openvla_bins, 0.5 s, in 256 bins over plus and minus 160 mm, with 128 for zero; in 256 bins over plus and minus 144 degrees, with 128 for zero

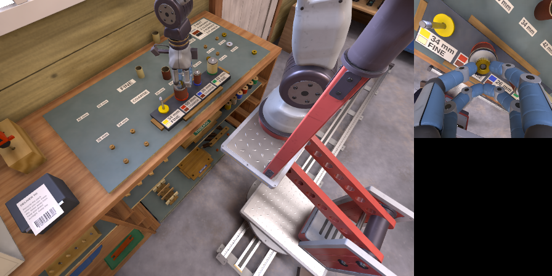R -82 -203 700, 0 50 87, 6 -87 50, 16, tips 18 -15 146, 18 16 146, -18 5 142, -18 -5 142. Base. Camera 1444, 1 -49 -87

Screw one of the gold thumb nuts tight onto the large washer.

128 129 127 128 131 133 2 128 128 128 128 129 129 128 128 128 128 128 128 128 128 128
